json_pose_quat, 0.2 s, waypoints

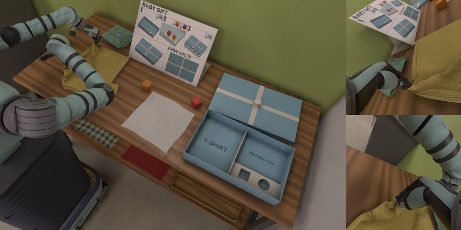R 460 101 86, 0 0 -100, 65 76 0, 0, tips 12 33 105, 18 43 106, 3 40 104. L 687 93 45, 0 0 -100, -71 71 0, 0, tips 11 -49 101, 18 -38 104, 4 -41 105. Base. Camera -109 -740 994, 51 21 -83, 47 -88 7
{"right": {"position": [0.460, 0.101, 0.086], "rotation": [0.000, -0.344, -0.939, 0.000], "gripper": 0.000, "thumb": [0.012, 0.033, 0.105], "index": [0.018, 0.043, 0.106], "middle": [0.003, 0.040, 0.104]}, "left": {"position": [0.687, 0.093, 0.045], "rotation": [0.001, 0.382, -0.924, 0.002], "gripper": 0.000, "thumb": [0.011, -0.049, 0.101], "index": [0.018, -0.038, 0.104], "middle": [0.004, -0.041, 0.105]}, "base": [0.000, 0.000, 0.000]}

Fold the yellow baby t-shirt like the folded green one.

{"right": {"position": [0.460, 0.085, 0.097], "rotation": [0.001, -0.344, -0.939, 0.001], "thumb": [0.017, 0.069, 0.084], "index": [0.015, 0.019, 0.092], "middle": [0.004, 0.030, 0.098]}, "left": {"position": [0.687, 0.085, 0.049], "rotation": [0.002, 0.382, -0.924, 0.002], "thumb": [0.018, -0.072, 0.086], "index": [0.015, -0.019, 0.093], "middle": [0.004, -0.029, 0.098]}}
